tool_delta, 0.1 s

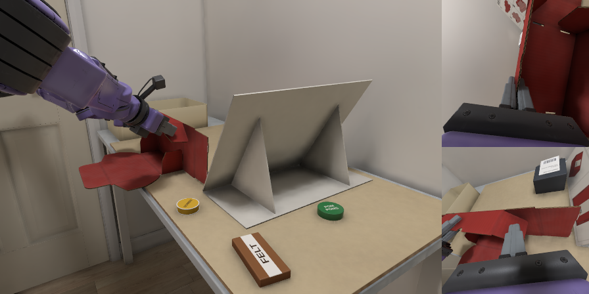R -141 199 758, 44 53 73, 75 24 -62, 0. L -223 193 940, 98 15 15, -14 99 -8, 7. Base. Camera 1112, -1 31 95, 100 2 0

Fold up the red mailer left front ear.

R475481521500500500501 L499503501499500500493 B500500500
